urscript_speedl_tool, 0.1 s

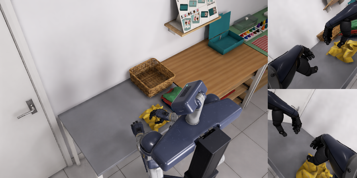R 135 1442 1056, -47 87 17, -74 -49 47, 32, tips 15 23 124, 21 70 126, 4 70 126, -13 71 121, -27 73 109. L 36 1442 982, -3 86 50, 22 49 -84, 33, tips 15 -23 124, 21 -70 125, 4 -71 125, -13 -71 122, -27 -73 109. Base. Camera 2389, 0 73 69, 100 0 0

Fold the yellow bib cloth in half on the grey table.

speedl(in_tool([-0.027, 0.050, 0.027, 0.15, 0.08, -0.31]), a=5) # right
rq_move(196) # right
set_thumb([0.000, 0.000, 0.000]) # right
set_index([0.000, -0.023, 0.000]) # right
set_middle([0.000, -0.012, 0.001]) # right
set_ring([0.000, -0.010, 0.000]) # right
set_little([0.000, -0.010, 0.000]) # right
speedl(in_tool([0.029, 0.009, 0.005, -0.25, 0.03, 0.13]), a=5) # left
rq_move(189) # left
set_thumb([0.000, 0.000, 0.000]) # left
set_index([0.000, 0.000, 0.000]) # left
set_middle([0.000, 0.007, 0.010]) # left
set_ring([0.000, 0.000, 0.000]) # left
set_little([0.000, 0.000, 0.000]) # left
set_base([0.000, 0.000, 0.00])
